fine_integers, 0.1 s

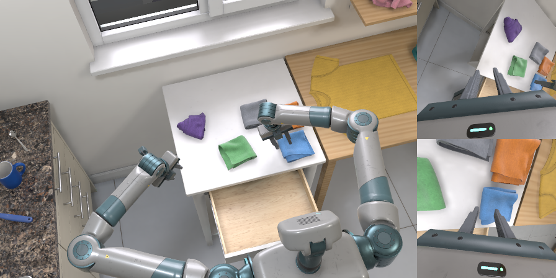R 659 -139 843, 0 -28 -96, 0 -96 28, 46. L 583 321 961, 34 -24 -91, 50 -77 40, 40. Base. Camera -280 254 2536, 52 -5 -85, -22 -97 -8
65938,-13929,84263,28611,-55,-47,4622,58275,32090,96077,26430,8358,3641,3960,0,0,0

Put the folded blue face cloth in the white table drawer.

66337,-14449,81171,28622,-38,-25,4622,58293,32082,96065,26431,8355,3640,3960,9,-2,-1
